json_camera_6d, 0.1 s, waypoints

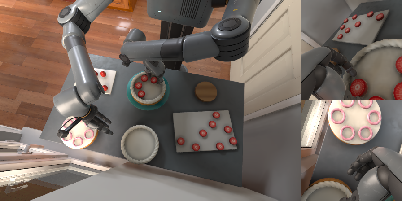R -180 121 621, 62 60 51, -56 -11 82, 46, tips 17 16 123, 26 78 125, 6 78 125, -15 78 121. L 21 -111 763, 0 32 95, -87 -47 16, 27, tips 16 -16 124, 26 -74 125, 6 -44 67, -13 -42 59. Base. Camera 1614, 0 -33 -95
{"right": {"position": [-0.180, 0.121, 0.621], "rotation": [-0.546, 0.794, -0.267, -0.562, -0.111, 0.819], "gripper": 0.046, "thumb": [0.017, 0.016, 0.123], "index": [0.026, 0.078, 0.125], "middle": [0.006, 0.078, 0.125], "ring": [-0.015, 0.078, 0.121]}, "left": {"position": [0.021, -0.111, 0.763], "rotation": [-0.497, 0.821, -0.281, -0.868, -0.469, 0.163], "gripper": 0.027, "thumb": [0.016, -0.016, 0.124], "index": [0.026, -0.074, 0.125], "middle": [0.006, -0.044, 0.067], "ring": [-0.013, -0.042, 0.059]}, "base": [0.000, 0.000, 0.000]}

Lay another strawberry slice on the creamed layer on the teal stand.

{"right": {"position": [-0.180, 0.121, 0.621], "rotation": [-0.540, 0.798, -0.266, -0.564, -0.109, 0.819], "gripper": 0.046, "thumb": [0.017, 0.016, 0.124], "index": [0.027, 0.078, 0.125], "middle": [0.006, 0.078, 0.125], "ring": [-0.016, 0.077, 0.121]}, "left": {"position": [0.021, -0.115, 0.753], "rotation": [-0.500, 0.819, -0.281, -0.866, -0.473, 0.163], "gripper": 0.036, "thumb": [0.017, -0.010, 0.124], "index": [0.026, -0.082, 0.124], "middle": [0.006, -0.044, 0.072], "ring": [-0.013, -0.040, 0.064]}, "base": [0.000, 0.000, 0.001]}
